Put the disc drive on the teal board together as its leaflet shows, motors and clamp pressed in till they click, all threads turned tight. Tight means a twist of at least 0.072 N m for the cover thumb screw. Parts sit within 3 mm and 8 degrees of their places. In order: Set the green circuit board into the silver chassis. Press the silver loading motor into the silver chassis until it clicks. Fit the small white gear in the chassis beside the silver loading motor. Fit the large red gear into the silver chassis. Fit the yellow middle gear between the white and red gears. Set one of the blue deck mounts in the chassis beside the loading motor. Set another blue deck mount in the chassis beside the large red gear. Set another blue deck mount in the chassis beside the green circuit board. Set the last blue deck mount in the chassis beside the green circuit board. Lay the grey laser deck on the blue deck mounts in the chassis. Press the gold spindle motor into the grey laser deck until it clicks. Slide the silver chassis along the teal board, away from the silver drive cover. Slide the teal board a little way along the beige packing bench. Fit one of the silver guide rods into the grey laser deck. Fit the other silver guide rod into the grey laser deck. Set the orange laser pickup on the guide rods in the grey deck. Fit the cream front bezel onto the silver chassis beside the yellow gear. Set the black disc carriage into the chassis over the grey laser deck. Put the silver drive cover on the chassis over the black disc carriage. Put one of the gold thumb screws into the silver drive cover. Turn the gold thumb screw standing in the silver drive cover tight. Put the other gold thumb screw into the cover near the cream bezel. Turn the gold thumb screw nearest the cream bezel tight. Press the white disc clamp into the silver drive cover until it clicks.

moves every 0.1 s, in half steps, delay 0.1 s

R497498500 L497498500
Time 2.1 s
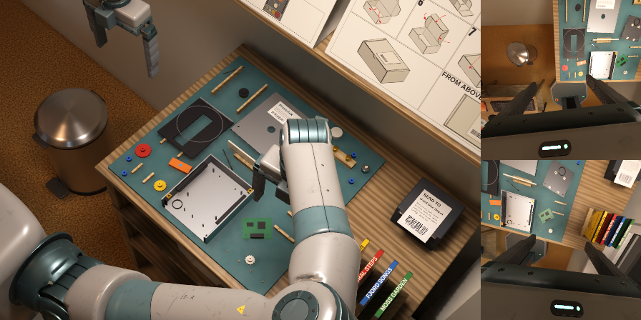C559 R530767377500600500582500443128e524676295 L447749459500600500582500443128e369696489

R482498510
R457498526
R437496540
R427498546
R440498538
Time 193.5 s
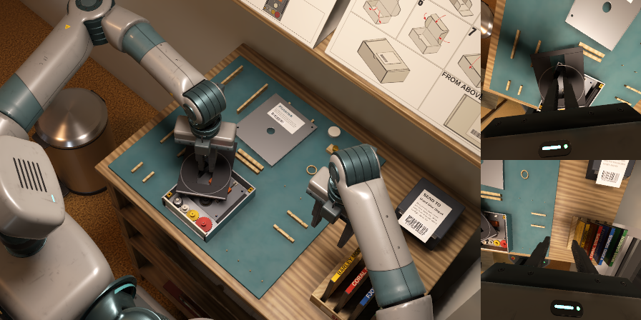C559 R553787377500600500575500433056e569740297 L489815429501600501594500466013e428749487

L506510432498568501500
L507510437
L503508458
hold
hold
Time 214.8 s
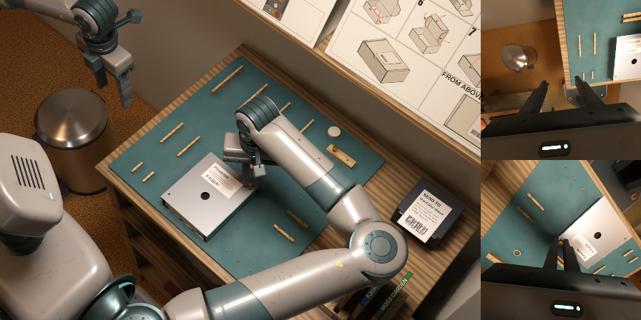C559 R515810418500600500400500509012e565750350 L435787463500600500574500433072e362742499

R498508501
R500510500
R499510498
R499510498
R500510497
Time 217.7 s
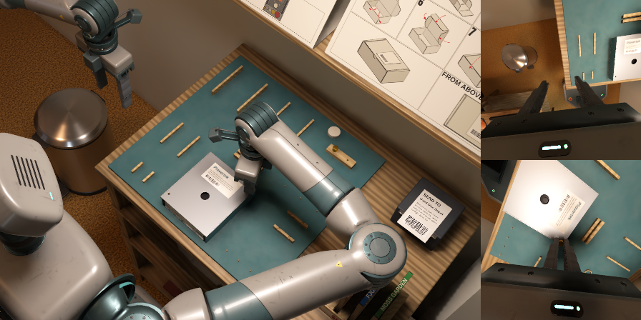C559 R515816419500600500551500586012e565752350 L435787463500600500574500433072e362742499

R499498498498642501500
R499498498498642501500
R499498498498642501500
R500498497500640500500
R500498497500640500500e500492500
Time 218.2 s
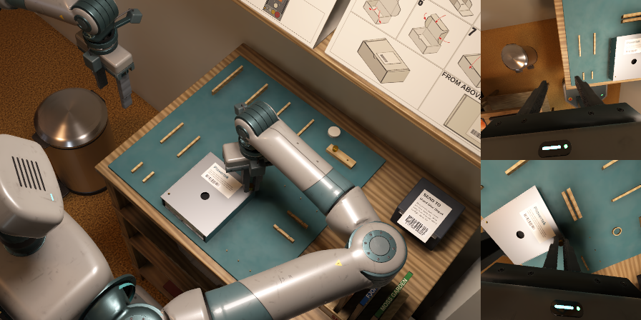C559 R515816419500600500600500498012e565751350 L435787463500600500574500433072e362742499

R500498497501640502500
R500498497501642502500
R497498497500642500500
R497498497498642501500e500492500
R497498497500640503500
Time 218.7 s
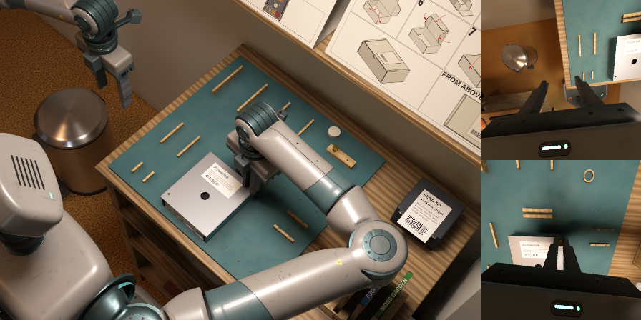C559 R515816419501600500548500412012e565749350 L435787463500600500574500433072e362742499

R497498497501640502500
R497498497500632500500
R497498497500594500500
R497498497501550502500
hold
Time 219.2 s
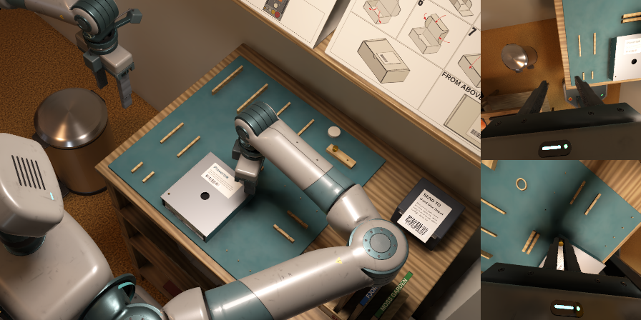C559 R515816419500600500460500408012e565748350 L435787463500600500574500433072e362742499

hold
hold
R499498498500500500510
R499498498500500500506
R499498498500492500500
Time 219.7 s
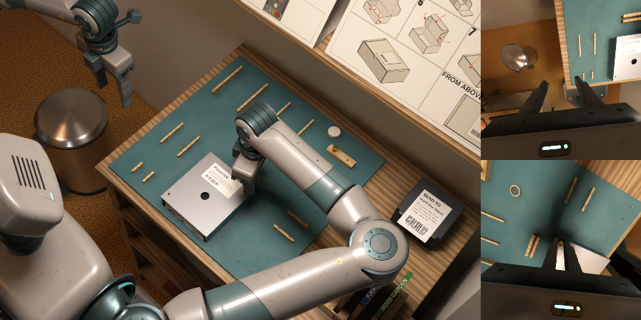C559 R515816418500600500456500410022e565748350 L435787463500600500574500433072e362742499

R500500497500452500500
R499500498500406500500e502502499
R499500498500374500500
R499500498500362500500
R500500497500358500500
